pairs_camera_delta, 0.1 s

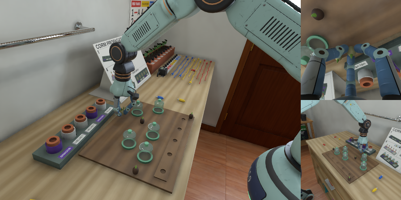R -120 48 766, -10 86 49, -98 -1 -19, 14, tips 0 -14 146, 14 8 146, -13 7 146. Base. Camera 481, 11 -86 -49

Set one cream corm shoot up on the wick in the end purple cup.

position x=+1 y=-31 z=-21 rotation rx=+0.1 ry=-0.6 rz=-0.4 grip=-14 thumb thumb_x=+0 thumb_y=+7 thumb_z=-4 index index_x=-9 index_y=-5 index_z=-5 middle middle_x=+10 middle_y=-6 middle_z=-5 | base forward=+0 left=+0 turn_left=+0.0
